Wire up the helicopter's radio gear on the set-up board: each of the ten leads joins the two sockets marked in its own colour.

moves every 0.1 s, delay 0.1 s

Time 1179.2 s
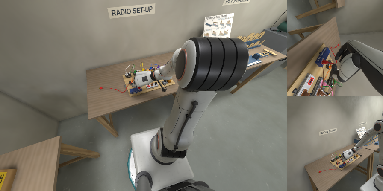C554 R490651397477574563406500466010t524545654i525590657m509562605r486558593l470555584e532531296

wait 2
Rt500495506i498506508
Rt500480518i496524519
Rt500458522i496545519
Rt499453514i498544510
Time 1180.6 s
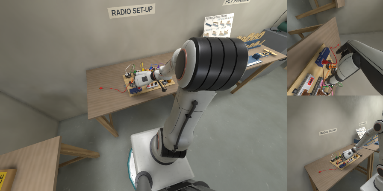C554 R490651397477574563406500466082t521496677i521637678m509562605r486557593l470555584e532531296

Rt500511500i500490500
Rt500511500i500489500
Rt500512500i500489500
Rt500511500i500490500
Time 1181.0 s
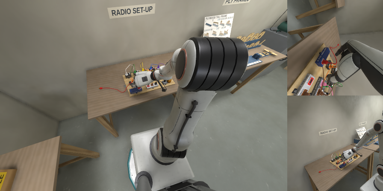C554 R490651397477574563406500466060t521510677i521622678m509562605r486557593l470555584e532531296

Rt500510500i500489500
Rt500509500i500489500
Rt500509500i500488500
Rt500509500i500488500
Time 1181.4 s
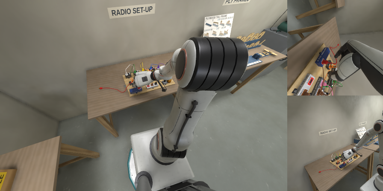C554 R490651397477574563406500466041t521523677i521608678m509562605r486557593l470555584e532531296

Rt500509500i500487500
Rt500510500i500487500
Rt500511500i500488500
Rt500511500i500493500
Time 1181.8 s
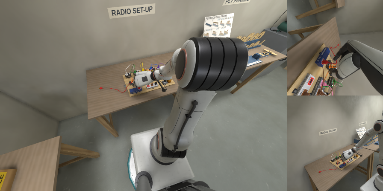C554 R490651397477574563406500466024t522533677i522594679m509562605r486557593l470555584e532531296

Rt500503499i500494498
Rt501514496i502484495m500500497r500500497l501501498
Rt500503500i499500500m500500501r500500501l501500500
Ri499505502m500500501r500500501
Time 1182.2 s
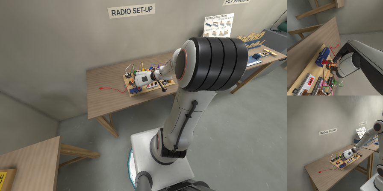C554 R490651397477574563406500466004t522546675i523580676m509562604r486557592l470556583e532531296

Rt499495502i499506502
Rt500500501i500503500
Rt500501500
R500500499
R500505499
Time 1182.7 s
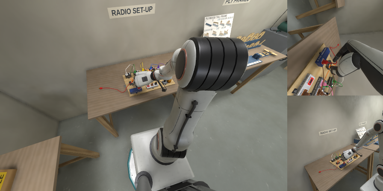C554 R490651397477574563406500466010t522544677i522588678m509562606r486557594l470555584e532531296

R500511499
R501512500
R501510499
R501506499
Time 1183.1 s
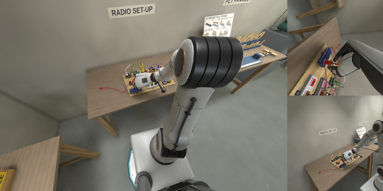C554 R490655397477574563406500466009t522544677i522588678m509562606r486557594l470555584e532531299

hold
hold
hold
R500505500
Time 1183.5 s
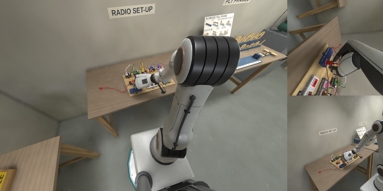C554 R490657397477574563406500466009t522544677i522588678m509562606r486557594l470555584e532532300

R499511500
R499511500m499500500
R500508499
hold
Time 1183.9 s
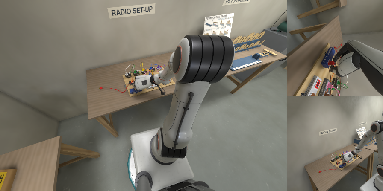C554 R490661397477574563406500466009t522544677i522588678m508562606r486557594l470555584e532533303

hold
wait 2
Rt500505500i501497501
Rm499500500
Rt500505500i501496500
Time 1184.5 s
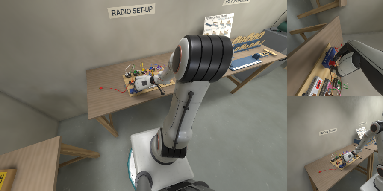C554 R490662397477574563406500466008t522545677i523588678m508562606r486557594l470555584e532533304

Rt500504500i501494500
Rt499500500i500498500
Rt501513496i502485495m501500498r500500498l500500499
Rt503528489i504472488m501500495r500500496l500500496
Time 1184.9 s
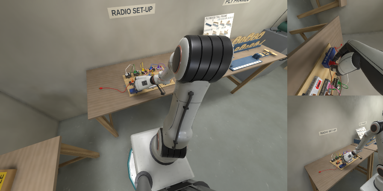C554 R490662397477574563406500466003t522549677i524584679m507562606r486557594l470555584e532533304

Rt504538483i506463482r500500496l501500496
Ri505463482m500500495r500500496l501501496
Rt504536484i505462481m501500496r500500496l501501496
Rm501500496r500501496
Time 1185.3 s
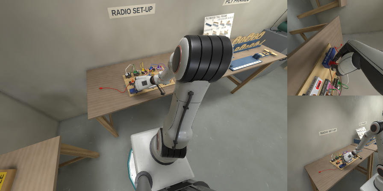C554 R490662397477574563406499466000t521552676i522583678m508562600r486557588l470556579e532533304

Ri507462482m501500496r500501496l500501497
Rm500500496r500501496l500501497
R501497500m500500496r500501496l500501497
R501496499m500500496r499501496l500501497
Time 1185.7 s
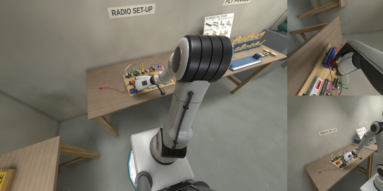C554 R490662397477574563406499466000t521552676i524583678m509563595r486558584l470557576e532533304

R501495499m500500496r499501497l500501498
R501494499
R501492500m500501498r500502499l500501499
R501491499
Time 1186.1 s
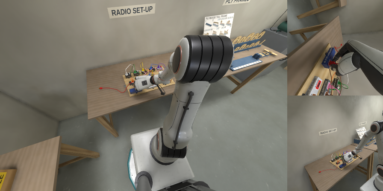C554 R490661397477575562406499466000t522552676i524583678m509563590r486559580l469558573e532533303

R501491499
R501493498
R501490499t508536485
R501491499
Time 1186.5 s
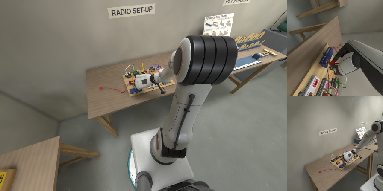C554 R490658397477574563406500466000t519552676i524583678m509564589r486560580l469559572e532532301

hold
R500499499
hold
hold
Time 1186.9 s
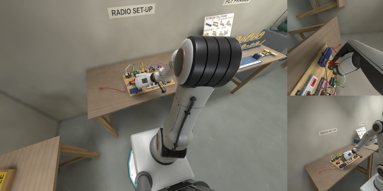C554 R490655397477574563406500466000t519552676i524583678m509564589r486560580l469559572e532531299

Rt509536484
hold
hold
R507498502
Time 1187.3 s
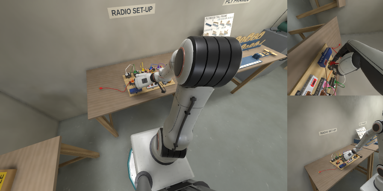C554 R490655397477574563406500466000t520552676i524583678m509564589r486560580l469559572e532531299

R515497505501500502500
R524497507501500505500
R529498508502500508500
R531500508502501510500
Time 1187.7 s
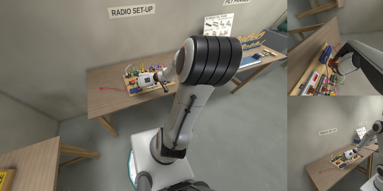C554 R497654399473572564406495466000t520552676i524583678m509564589r486560580l469559572e536533303

R531503509502501510500t510536484
R528507508502501509500
R523510507502501507500
R514511504502500504500
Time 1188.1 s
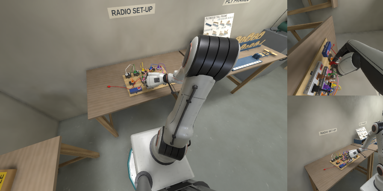C554 R510656403463566566407482466000t521552676i524583678m509564589r486560580l469559572e544538313

R506510502
R502506500
R500502499
hold
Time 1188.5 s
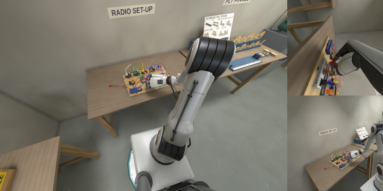C554 R512660404462564567408481466000t522552676i524583678m509564589r486560580l469559572e546540316

hold
R500500500499499498500
R500502501499498497500
R500503502499497496500
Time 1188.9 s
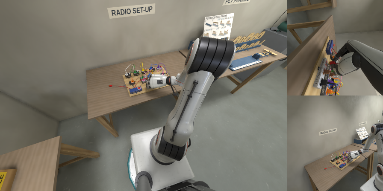C554 R512660404462565566408482465000t522552676i524583678m509564589r486560580l469559572e546540316

R500503501499497495500
R500502500499498497500
R500501499
hold
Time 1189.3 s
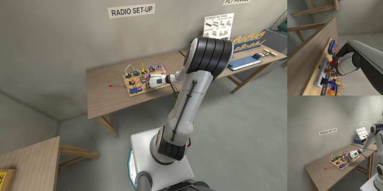C554 R512662405463568564409486462000t522552676i524583678m509564589r486560580l469559572e545540317

hold
hold
R499499499500499497500
R499500499500499495500
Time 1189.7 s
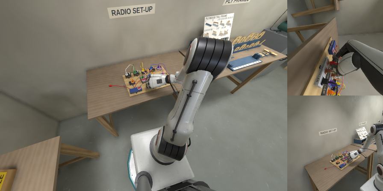C554 R512662405464568564409487462000t522552676i524583678m509564589r486560580l469559572e545540317

R499500500500500496500
R499501499499500498500
R500502499
R500502499
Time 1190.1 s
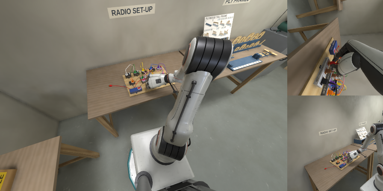C554 R512663405467570563408491461000t522552676i524583678m509564589r486560580l469559572e544539316

R500502499
hold
hold
hold
R500501499501503500500
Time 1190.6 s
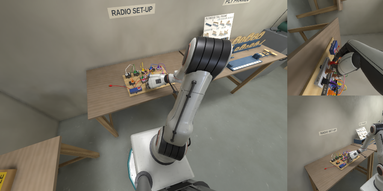C554 R512663405466570563408491461000t522552676i524583678m509564589r486560580l469559572e544539316

R499502498501506500500
R499502499499505501500
R500501500498502501500
R501502499501498499500
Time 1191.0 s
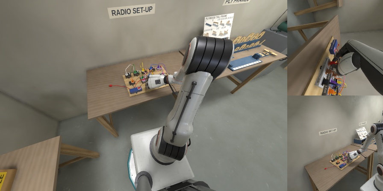C554 R512663405470570565406490467000t521552676i524583678m509564589r486560580l469559572e543539315

R501503498504493498500
R502503499503491501500
R503504500501492504500
R503503500498496504500
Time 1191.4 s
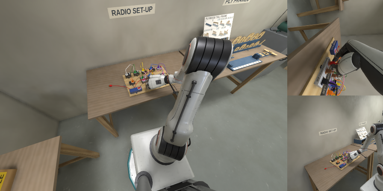C554 R512663405465568564409492459000t521552676i524583678m509564589r486560580l469559572e544540317

R501503501496500502500
R499504501497505499500
R498504499499507497500
R499505499
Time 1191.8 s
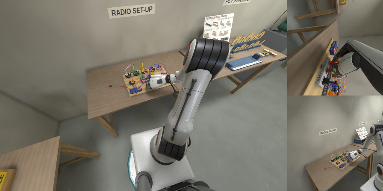C554 R512664405463569563409488460000t521553675i524584678m509564589r486560580l469559572e545540318

hold
R500505500500499500500
hold
hold
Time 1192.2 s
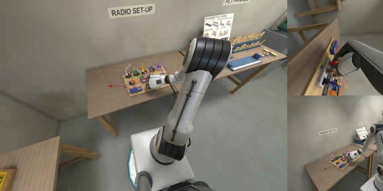C554 R512664405465569564409489461000t521553675i524583678m509564589r486560580l469559572e545540318

R500504499501502500500
R500504498502503501500
R501504498502498502500
R502504499502494502500
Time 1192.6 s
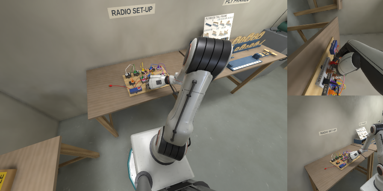C554 R512664405465567566408489462000t521552676i524583678m509564589r486560580l469559572e545541318

R500504499502500501500
R498504498501507499500t509535485
R499504499499501499500
R501505501498493500500
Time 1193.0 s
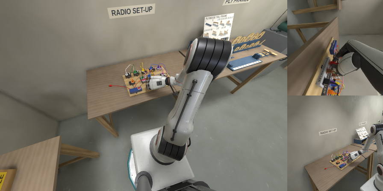C554 R512664404465564568408489463000t522553676i524583678m509564589r486560580l469559572e545540317

R501505501499498501500
R499506499500505501500
R499506499500503500500
R500506500499497499500
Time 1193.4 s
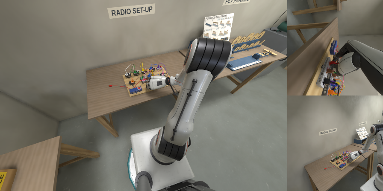C554 R513664405463564567408488462000t522553676i523583678m509564589r486560580l469559572e546541319

hold
R500507500499501500500
Rt504536485
hold
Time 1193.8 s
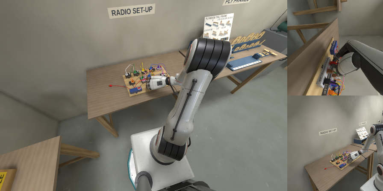C554 R513664405462564567409488461000t522553676i523584678m509564589r486560580l469559572e546541319

hold
hold
R499505499500502499500
R498505499500503498500
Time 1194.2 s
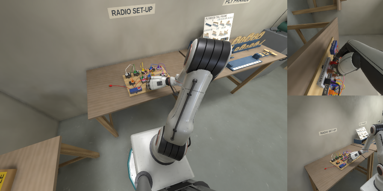C554 R513664405462564567409487461000t520553675i523584678m509564589r486560580l469559572e546541319

R499505500499498498500
R501505501498494498500
R500506500500499499500
R499507498502505500500
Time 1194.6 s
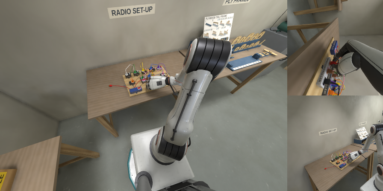C554 R513664405462565566409489459000t520553675i523584678m509564589r486560580l469559572e546541319

R500507499500501500500
R501507501498495499500
R500508501498498499500
R499508500499503499500
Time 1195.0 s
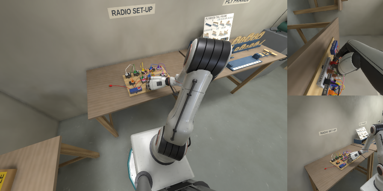C554 R513665405462565566410489459000t519554675i523585679m509564589r486560580l469559572e546541319

hold
R500508500500500499500
hold
R500508500499499499500
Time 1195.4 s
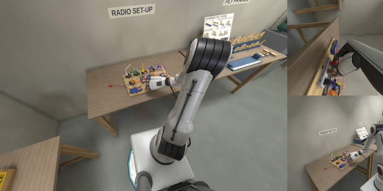C554 R513665404464564568408490461000t518554675i523585679m509564589r486560580l469559572e546541319

hold
hold
R500507501498502500500
R499506501497503500500
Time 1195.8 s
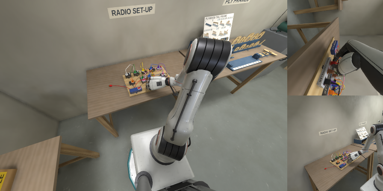C554 R513665404464564567409490461000t518554675i523585679m509564589r486560580l469559572e546541319

R500506502497498499500
R501506503497494499500
R501507502499499500500
R499508500501505500500
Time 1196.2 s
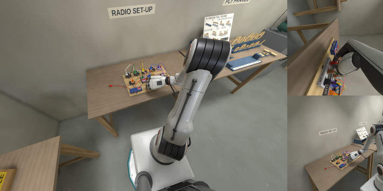C554 R513665405462566564410488459000t518555675i523586679m509564589r486560580l469559572e546542320

R500508500500501499500
R501508502498495498500
R501508502498498499500
R500508500500504500500
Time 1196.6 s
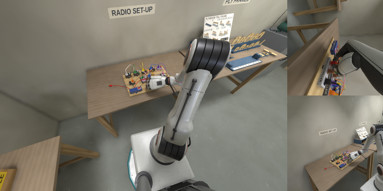C554 R513665405462566564410488459000t518555675i523586679m509564589r486560580l469559572e546542320

R500508499500503500500
R501507500499499499500
R501506501
hold
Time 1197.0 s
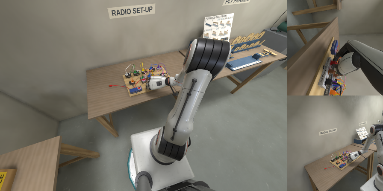C554 R513666405463566566409488461000t518556675i523586679m509564589r486560580l469559572e546542320

hold
hold
R501507500
hold
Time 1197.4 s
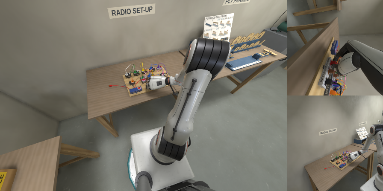C554 R513666405463566565409488461000t518556675i523586679m509564589r486560580l469559572e546542320

R501508500
hold
R500507500
R500504500
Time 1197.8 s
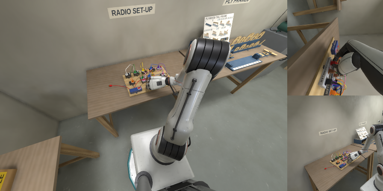C554 R513666405463566565409487461000t517556675i523586679m509564589r486560580l469559572e546542320

R500501500
R500500500
hold
hold
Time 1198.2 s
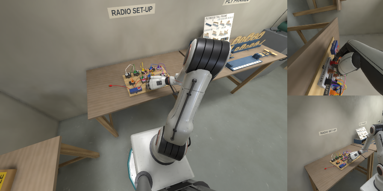C554 R513665405463567565409488461000t519555675i523586679m509564589r486560580l469559572e546541319

R501500500t506531487i506462483m500500499r499501499
R501499500t505524490i504469487
Rt504517494i503476491
R501498500t503512496i503481494
R501497501t503510497i503484495
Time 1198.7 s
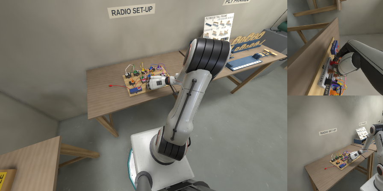C554 R513665404463567565409488461000t519554675i522586679m510564589r485561579l468559572e546541319

R501496501t502508498i502486496
Rt502506498i502487496
Rt500506498i501489496
Rt500505499i501489497
